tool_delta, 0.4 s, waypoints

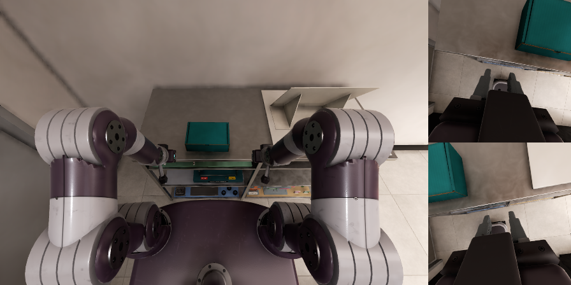R 200 657 360, 0 89 46, 100 0 0, 40. L -202 656 361, 0 89 46, 100 0 0, 39. Base. Head 0 57. Camera 787, 0 83 55, 100 0 0

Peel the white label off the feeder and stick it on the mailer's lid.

R510498510500499500500 L509498510500499500500 B502500500
